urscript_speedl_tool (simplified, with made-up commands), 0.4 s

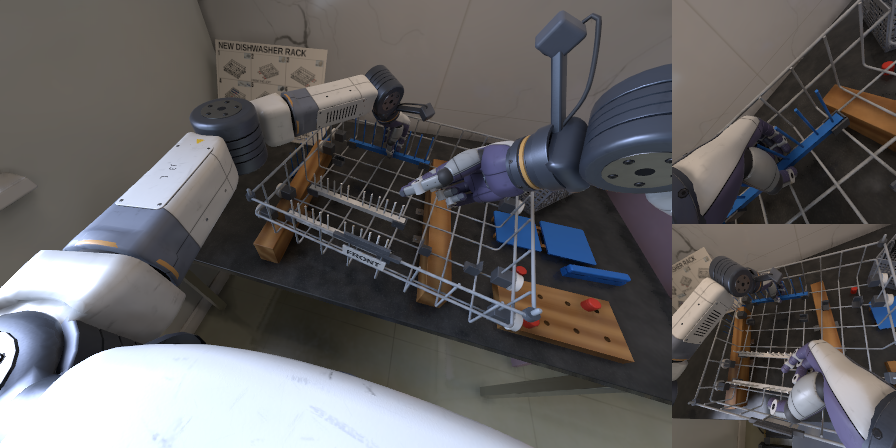R 121 250 270, -82 57 9, 43 50 75, 27, tips 16 18 125, 15 76 126, 7 43 74, -10 40 66, -21 39 60. L 171 407 597, 1 100 -2, -58 -2 -81, 23, tips 15 -28 124, 21 -65 125, 4 -66 125, -12 -65 122, -27 -68 110. Base. Camera 509, 0 79 62, 100 0 0

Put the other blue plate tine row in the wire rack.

right: speedl(in_tool([0.000, 0.000, 0.000, 0.00, 0.00, 0.00]), a=5)
right: rq_move(183)
right: set_thumb([0.000, 0.000, 0.000])
right: set_index([0.000, 0.000, 0.000])
right: set_middle([0.000, 0.000, 0.000])
right: set_ring([0.000, 0.000, 0.000])
right: set_little([0.000, 0.000, 0.000])
left: speedl(in_tool([0.005, 0.004, -0.147, 0.00, 0.00, 0.00]), a=5)
left: rq_move(195)
left: set_thumb([0.000, 0.000, 0.000])
left: set_index([0.000, 0.000, 0.000])
left: set_middle([0.000, 0.000, 0.000])
left: set_ring([0.000, 0.000, 0.000])
left: set_little([0.000, 0.000, 0.000])
set_base([0.000, 0.000, 0.000])
